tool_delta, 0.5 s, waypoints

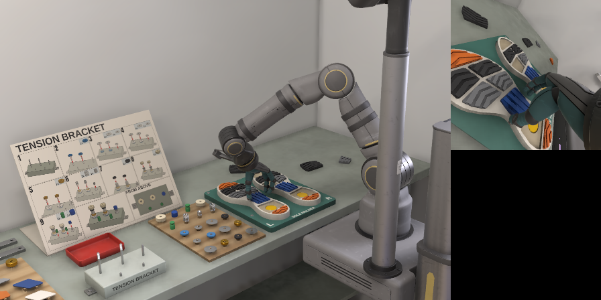R 66 794 1652, -3 100 -1, 78 3 62, 54, tips 12 6 105, 18 72 105, 3 72 105. Base. Camera 844, -1 37 93, 100 4 0

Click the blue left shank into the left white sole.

R504469495513499500499t500501500i500500500m500500500
